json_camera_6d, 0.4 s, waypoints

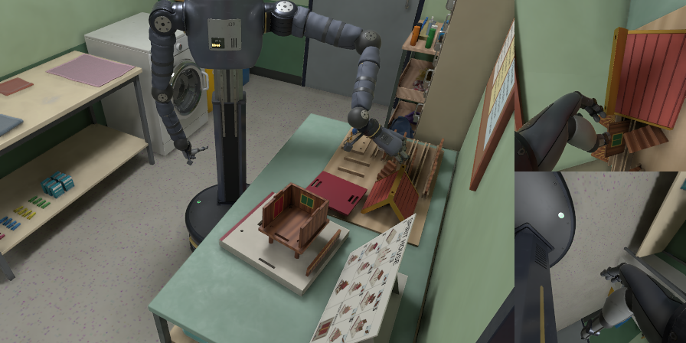R -313 -104 2158, 65 -10 76, -67 40 63, 96, tips 15 -12 123, 21 106 124, 4 106 125, -13 107 122, -28 104 102. L 503 -54 1438, 52 36 78, -63 -46 63, 27, tips 14 -26 125, 24 -68 126, 6 -67 125, -10 -40 66, -22 -39 59. Base. Camera 1821, 1 -78 -62
{"right": {"position": [-0.313, -0.104, 2.158], "rotation": [0.363, 0.912, -0.194, -0.670, 0.400, 0.625], "gripper": 0.096, "thumb": [0.015, -0.012, 0.123], "index": [0.021, 0.106, 0.124], "middle": [0.004, 0.106, 0.125], "ring": [-0.013, 0.107, 0.122], "little": [-0.028, 0.104, 0.102]}, "left": {"position": [0.503, -0.054, 1.438], "rotation": [-0.580, 0.814, 0.012, -0.629, -0.458, 0.628], "gripper": 0.027, "thumb": [0.014, -0.026, 0.125], "index": [0.024, -0.068, 0.126], "middle": [0.006, -0.067, 0.125], "ring": [-0.010, -0.040, 0.066], "little": [-0.022, -0.039, 0.059]}, "base": [0.000, 0.000, 0.000]}

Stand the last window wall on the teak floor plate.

{"right": {"position": [-0.313, -0.104, 2.158], "rotation": [0.363, 0.912, -0.194, -0.670, 0.400, 0.625], "gripper": 0.096, "thumb": [0.015, -0.012, 0.123], "index": [0.021, 0.106, 0.124], "middle": [0.004, 0.106, 0.125], "ring": [-0.013, 0.107, 0.122], "little": [-0.028, 0.104, 0.102]}, "left": {"position": [0.607, -0.076, 1.510], "rotation": [-0.336, 0.930, -0.149, -0.888, -0.259, 0.381], "gripper": 0.027, "thumb": [0.015, -0.025, 0.125], "index": [0.024, -0.068, 0.126], "middle": [0.006, -0.067, 0.125], "ring": [-0.010, -0.040, 0.066], "little": [-0.021, -0.039, 0.058]}, "base": [0.000, 0.000, 0.000]}
